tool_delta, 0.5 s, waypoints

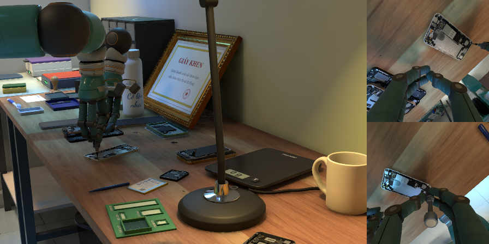R -216 324 1168, 0 100 -1, -33 -1 -94, 4, tips 0 -11 144, 12 11 146, -12 11 146. L -223 342 1312, -20 95 -24, -34 -29 -89, 0, tips 0 5 145, 12 -3 147, -12 -5 146. Base. Camera 391, -1 25 97, 100 2 0

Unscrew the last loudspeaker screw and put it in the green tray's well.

R500500502500500500496t500520489i500483492m500483492 L500500500t500498500i500502499m500501499 B500500500
